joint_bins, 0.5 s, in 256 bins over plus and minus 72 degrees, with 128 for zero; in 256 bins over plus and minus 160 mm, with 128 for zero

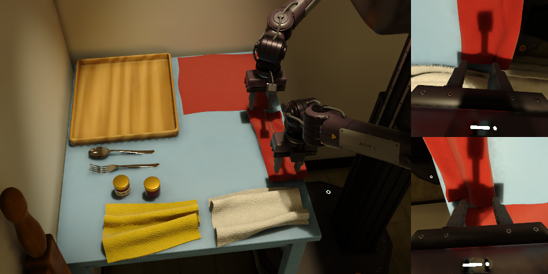R joints -20 28 -30 102 -26 -66 -27, 262 -154 55, 5 0 -100, 100 0 5, 46. L joints -7 31 -53 100 -25 -67 -9, 238 87 53, 6 0 -100, -100 0 -6, 46. Torso joints 944. Base. Camera 548 810 1039, -8 -65 -75, -99 12 0

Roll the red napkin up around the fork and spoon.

128 128 128 128 128 128 128 108 127 127 130 127 125 128 128 106 128 128 128 128
